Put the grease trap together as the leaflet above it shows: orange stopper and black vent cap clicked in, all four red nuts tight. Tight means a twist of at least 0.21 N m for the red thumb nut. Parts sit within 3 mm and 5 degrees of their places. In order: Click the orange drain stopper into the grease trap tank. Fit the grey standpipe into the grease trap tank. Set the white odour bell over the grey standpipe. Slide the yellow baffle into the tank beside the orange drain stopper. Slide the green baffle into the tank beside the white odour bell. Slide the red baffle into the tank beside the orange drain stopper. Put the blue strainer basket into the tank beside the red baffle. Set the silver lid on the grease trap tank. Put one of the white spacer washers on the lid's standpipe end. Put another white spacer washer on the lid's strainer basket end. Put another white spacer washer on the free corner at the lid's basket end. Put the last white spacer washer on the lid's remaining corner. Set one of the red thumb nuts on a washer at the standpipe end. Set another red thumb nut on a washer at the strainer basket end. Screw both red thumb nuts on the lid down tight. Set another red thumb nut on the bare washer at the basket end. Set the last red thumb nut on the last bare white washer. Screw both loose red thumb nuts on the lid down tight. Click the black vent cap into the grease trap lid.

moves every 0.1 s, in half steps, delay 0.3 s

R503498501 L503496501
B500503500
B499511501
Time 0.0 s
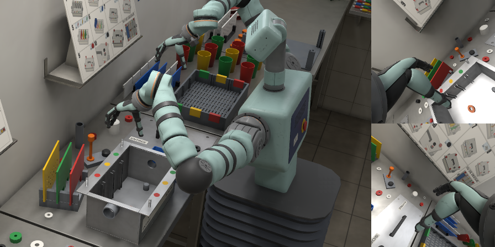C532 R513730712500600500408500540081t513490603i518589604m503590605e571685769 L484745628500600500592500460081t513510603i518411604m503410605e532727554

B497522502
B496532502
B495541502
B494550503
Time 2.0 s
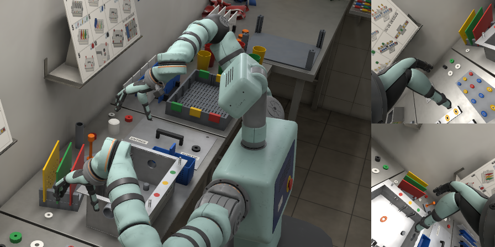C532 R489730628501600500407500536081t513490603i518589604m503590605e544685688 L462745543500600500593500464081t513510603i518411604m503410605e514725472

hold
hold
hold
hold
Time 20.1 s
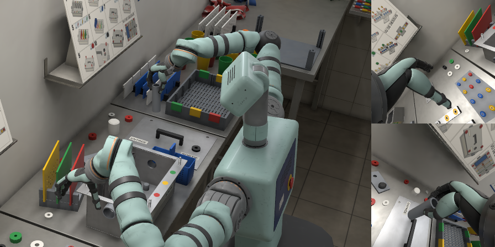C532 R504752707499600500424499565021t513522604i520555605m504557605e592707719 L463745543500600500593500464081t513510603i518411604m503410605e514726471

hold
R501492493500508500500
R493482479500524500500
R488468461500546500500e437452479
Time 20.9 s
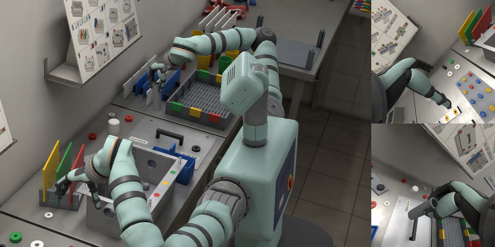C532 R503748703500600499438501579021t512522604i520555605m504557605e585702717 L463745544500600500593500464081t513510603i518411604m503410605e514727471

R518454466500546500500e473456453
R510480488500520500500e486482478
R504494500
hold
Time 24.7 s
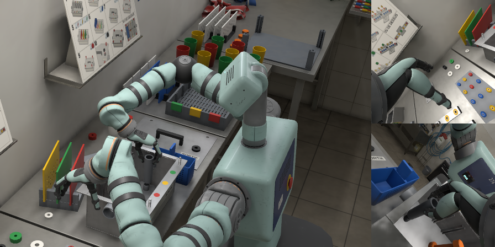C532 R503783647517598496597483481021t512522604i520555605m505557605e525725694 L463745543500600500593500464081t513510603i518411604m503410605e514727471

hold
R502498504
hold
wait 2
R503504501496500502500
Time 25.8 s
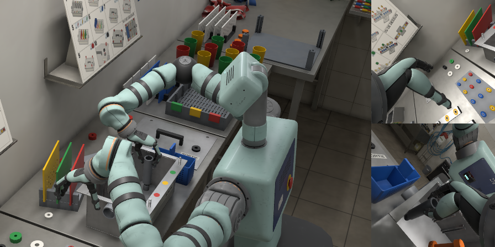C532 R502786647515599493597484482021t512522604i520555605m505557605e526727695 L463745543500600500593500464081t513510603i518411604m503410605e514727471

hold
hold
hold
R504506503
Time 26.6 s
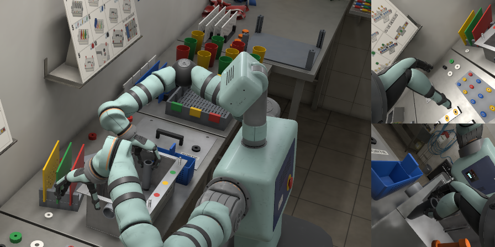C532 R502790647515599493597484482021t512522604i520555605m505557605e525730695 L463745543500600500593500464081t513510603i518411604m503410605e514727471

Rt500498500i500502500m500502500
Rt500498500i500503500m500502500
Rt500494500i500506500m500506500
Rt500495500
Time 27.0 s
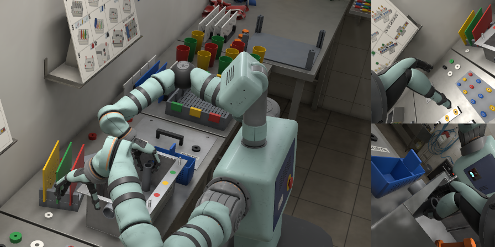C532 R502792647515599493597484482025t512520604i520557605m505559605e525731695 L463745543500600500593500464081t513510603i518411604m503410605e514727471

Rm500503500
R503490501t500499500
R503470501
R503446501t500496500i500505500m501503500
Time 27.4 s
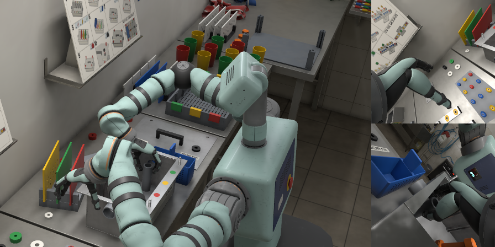C532 R502792647515599493597484482035t512515604i520562605m505564605e525731695 L463745543500600500593500464081t513510603i518411604m503410605e514727471

R504428503t500492500i500509500m501507500
R503420514501494502500
R501426540501478502500m500505500
R497446572501462502500
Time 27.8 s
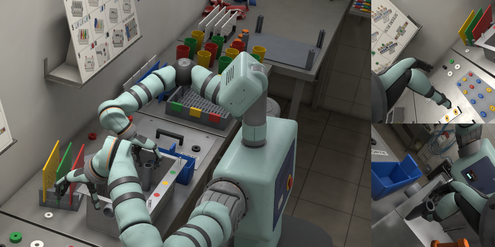C532 R502784647515599493597484482039t512513604i520565605m505566605e526724695 L463745543500600500593500464081t513510603i518411604m503410605e514727471

R490478600500450504500
R485508617501442506500
R480528621502438508500
R474540618501440506500
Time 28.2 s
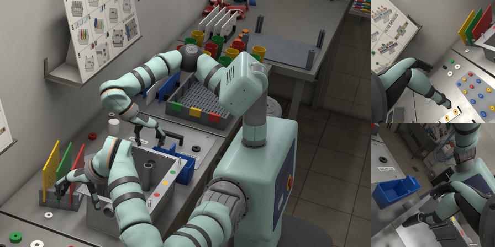C532 R501771658514599496599486502052t512507604i520572605m506572605e531710695 L463745543500600500593500464081t513510603i518411604m503410605e514727471

R468546614501442506500
R464550612501440506500
R458550610499440507500
R451546609499442507500
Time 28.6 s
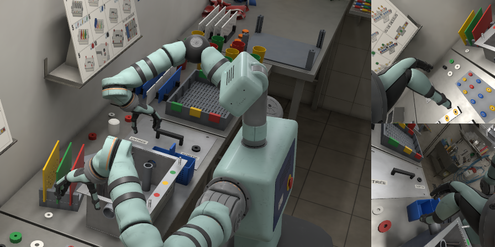C532 R495778684510600501589491545052t512507604i520572605m506572605e533707696 L463745543500600500593500464081t513510603i518411604m503410605e514727471

R444542609499440507500
R439534602497440506500
R432522594497442506500
R435514579498450505500
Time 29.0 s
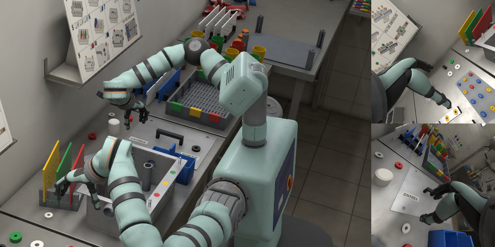C532 R486787705505600502566495575052t512507604i520572605m505572605e534711699 L463745543500600500593500464081t513510603i518411604m503410605e514727471

R452508555498464505500
R471504531500476504500
R489502513
R496500502501496502500
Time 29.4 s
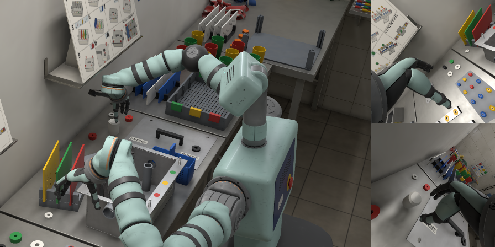C532 R470793727502600500527500596052t512507604i520572605m505572605e533720702 L463745544500600500593500464081t513510603i518411604m503410605e514727471

R500498500
hold
hold
R503514501498500501500
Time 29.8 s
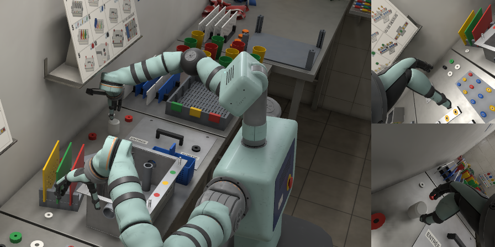C532 R467794730500600500519500598052t512507604i520572605m505572605e533722702 L463745543500600500593500464081t513510603i518411604m503410605e514727471

R503530501
R502534499
R502530499t500504500i500498500m500497500
R504526500t500506500i500495500m500495500
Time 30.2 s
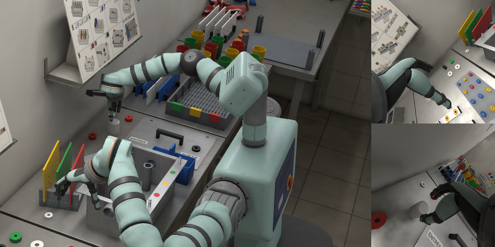C532 R467798730500600499519501598052t512507604i520572605m505572605e532724702 L463745543500600500593500464081t513510603i518411604m503410605e514727471

R504522500501500502500t500506500m500495500
R504512500t500505500i500495500m500495500
R503502501t500504500i500495500m500495500
Rt500504500i500495500m500495500
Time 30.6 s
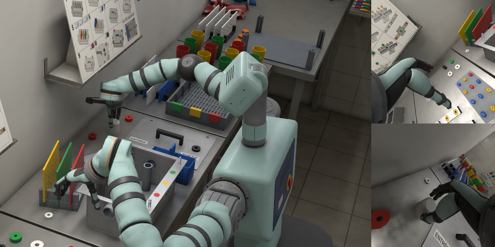C532 R467804730500600500519500598044t512512604i520568605m505568605e531728702 L463745543500600500593500464081t513510603i518411604m503410605e514727471

Rt500504500i500495500m500495500
Rt500499500i500494500m500500499
Rt500501500i500499500m500499499
Rt501508499i499497499m500496499
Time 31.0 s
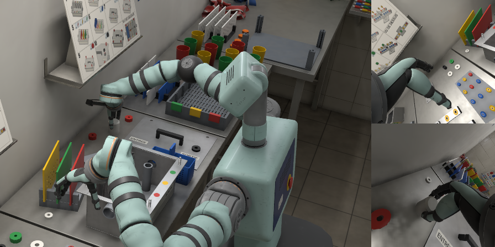C532 R467805730500600500519500598036t512514604i520563605m505564606e531728701 L463745543500600500593500464081t513510603i518411604m503410605e514727471

Rt501515498i499496499m500493499
Rt501513498m500494499
Ri499494499m500493498
Rt501512498
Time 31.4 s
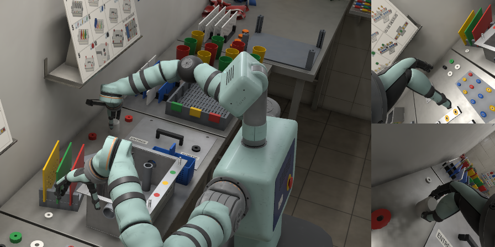C532 R467805730500600500519500598034t513515604i520561605m505563605e531728701 L463745543500600500593500464081t513510603i518411604m503410605e514727471

hold
Rt501513498
hold
Rt500514497m500493498
R504494498i500493499m500492498
R508482498500502500500
R515468494500504500500t501515497
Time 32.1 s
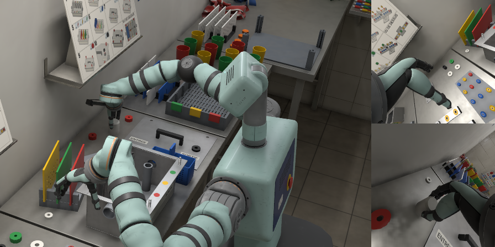C532 R467805730500600500519500598034t513515605i520561605m506562605e531728702 L463745543500600500593500464081t513510603i518411604m503410605e514727471

R533454472500510500500
R550442449500520500500
R557438427498528501500t501517496i499492498m499491497
R556436409497534499500
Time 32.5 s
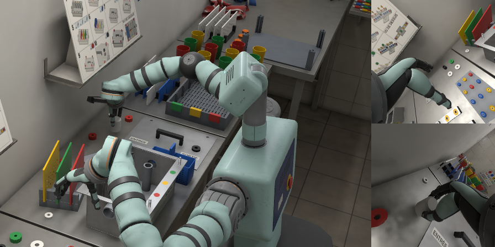C532 R471799727499600500523500597033t512516604i521561605m506562605e534722703 L463745544500600500593500464081t513510603i518411604m503410605e514727471

R553436400499540498500
R548438398499544498500m500491498
R544442395498546496500
R542444392498548496500e488476473
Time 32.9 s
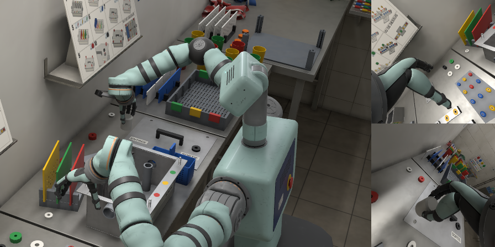C532 R482785708498600500546501589033t512516604i521561605m505562605e538709701 L463745543500600500593500464081t513510603i518411604m503410605e514727471

R542444390499552498500
R539446389497554499500
R536450388497558499500
R536454388497564499500
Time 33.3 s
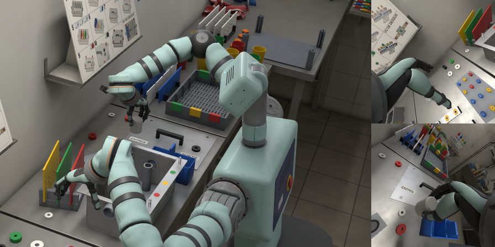C532 R490774688498600501571501570033t512516604i521561605m506562605e537703697 L463745543500600500593500464081t513510603i518411604m503410605e514727471

R533462395496566497500
R529472405496566497500
R523486420497566499500
R521500437497566499500
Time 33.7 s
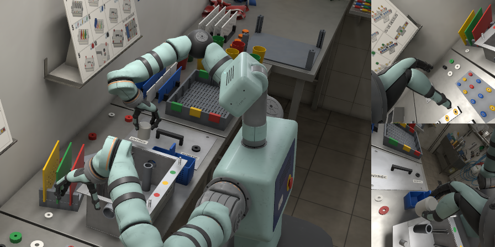C532 R498763660498600501597501525033t512516604i521561605m506562605e533703693 L463745543500600500593500464081t513510603i518411604m503410605e514727471

R515524460497566499500
R511544483497560499500
R508548498497542499500
R504540507497520499500
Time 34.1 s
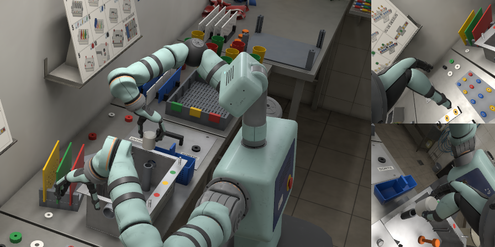C532 R502764646499600501597502476033t512516604i521561605m506562605e532714698 L463745543500600500593500464081t513510603i518411604m503410605e514727471

R503524505498508501500
R504510503
hold
R503498501t502517497i498493499
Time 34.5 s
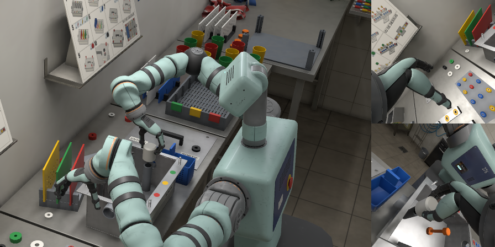C532 R503773647499600501590501457033t512516604i521561605m506562605e533722702 L463745543500600500593500464081t513510603i518411604m503410605e514727471

hold
hold
R503512501497500499500
R502524499495500498500
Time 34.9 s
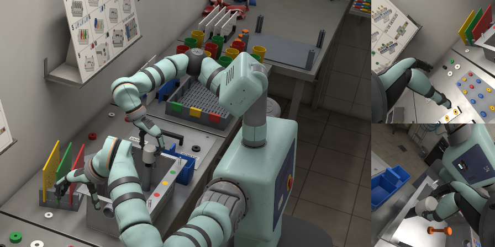C532 R503774647499600500590501457033t513516604i520561605m506562605e533722703 L463745543500600500593500464081t513510603i518411604m503410605e514727471

R503522501
R503518501498500501500
R503516501
R503514501
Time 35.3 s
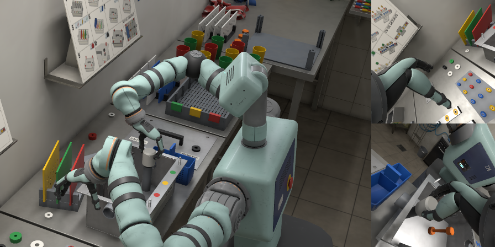C532 R503778646500600498590499457033t513516605i520561606m506562605e533725703 L463745543500600500593500464081t513510603i518411604m503410605e514727471

hold
R503500501
hold
hold
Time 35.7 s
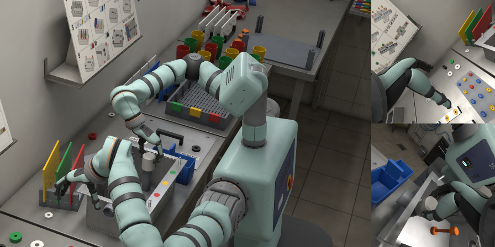C532 R503781646500600498590499457033t513516605i520561606m506562605e533727703 L463745543500600500593500464081t513510603i518411604m503410605e514727471

R503508501
R503520501
R503526501
R503526501t500512498i500494499m500493498
R503520501t500504500i500498500m500497500
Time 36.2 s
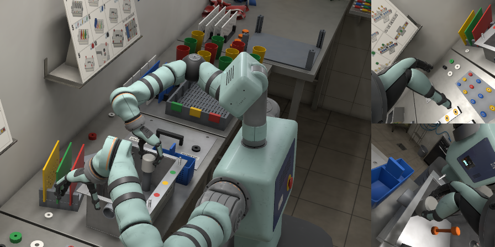C532 R503783646500600498590499457033t513516605i520561606m506562605e533728703 L463745543500600500593500464081t513510603i518411604m503410605e514727471

R504514503t500499500i500501500m500501500
R503506501t500499500i499502500
R503500501t500499500i500502500m500502500
Rt500498500i500503500m500503500
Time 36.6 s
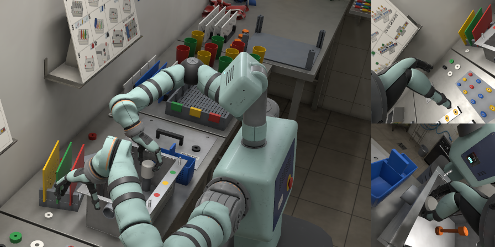C532 R503789646500600498590499457035t513515605i520562606m506563606e532731703 L463745543500600500593500464081t513510603i518411604m503410605e514727471

Rt500495500i500506500m500506500
Ri500506500
hold
R503494501
R503478501
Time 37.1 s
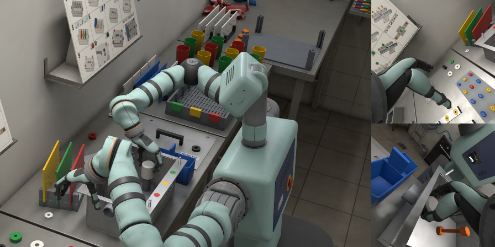C532 R503789646500600498590499457044t513511605i520567606m506568606e532732703 L463745543500600500593500464081t513510603i518411604m503410605e514727471

R503460501
R500452500
R496448500
R496430500
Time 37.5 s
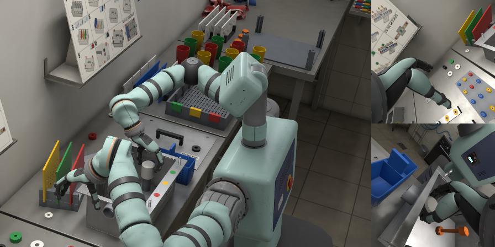C532 R503788646500600498590499457048t513509605i520569606m506570606e532730703 L463745543500600500593500464081t513510603i518411604m503410605e514727471

R497410499
R503400501
R508400503
R512418501
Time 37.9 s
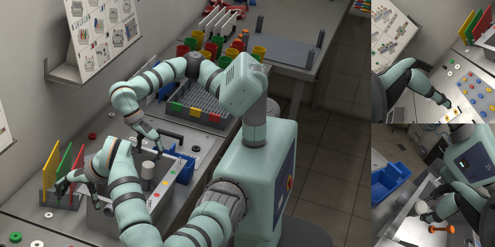C532 R501772646499600498590500457048t513509605i520570606m506570606e533721702 L463745543500600500593500464081t513510603i518411604m503410605e514727471

R510446502
R505472502
hold
hold
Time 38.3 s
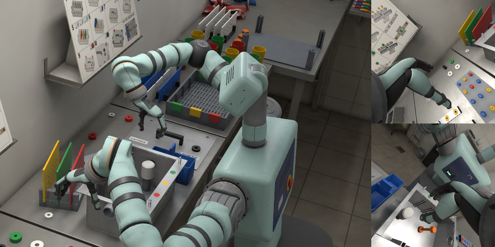C532 R503753646499600498590500457048t513509605i520570606m506570606e536712701 L463745543500600500593500464081t513510603i518411604m503410605e514727471

hold
hold
hold
L503496501
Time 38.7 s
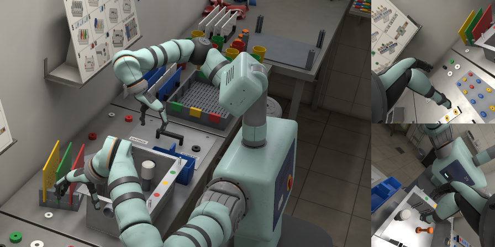C532 R503751646500600498590499457048t513509605i520570606m506570606e536711701 L463745543500600500593500464081t513510603i518411604m503410605e514727471

L497494504500502504500
L490492507502504508500
L482488509503506514500
L473484514504508520500
L465478519503512528500
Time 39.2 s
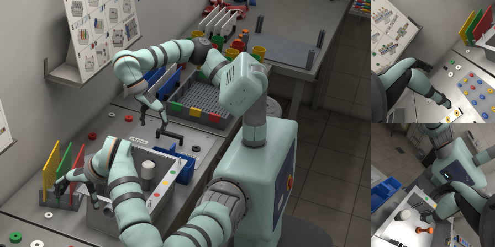C532 R503751646500600498590499457048t513509605i520570606m506570606e536711701 L461744544497600501593503463081t513510603i518411604m503410605e514727472

L458470522503516535500e487508505
L453464527501520540500e483510507
L449456531500522547500e481512508
L447446537497526558500
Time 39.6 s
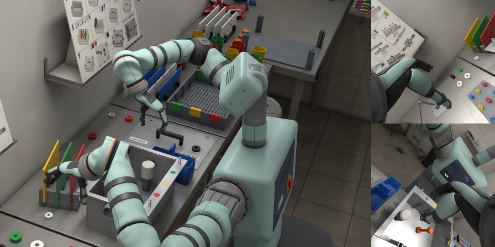C532 R503751646500600498590499457048t513509605i520570606m506570606e536711701 L453741547481598503588519456081t513510603i518411604m503410605e513727472

L451436544492530565500
L459428551486534573500e475508513
L471420556481536580500e473510514
R504498503 L484416565474538588500e469508519
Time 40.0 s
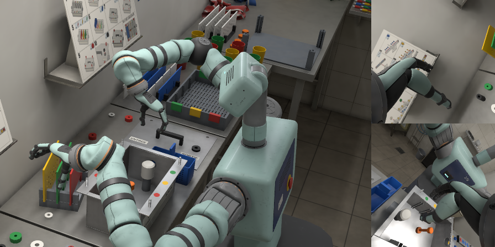C532 R503751646500600498590499457048t513509605i520570606m506570606e536711701 L439728556441581509560551439081t513510603i518411604m503410605e507729474

L503418575467542596500e467510519
L527424585461544602500e466504522
L548436592457544606500e466498525
L569456597450546612500e467492527
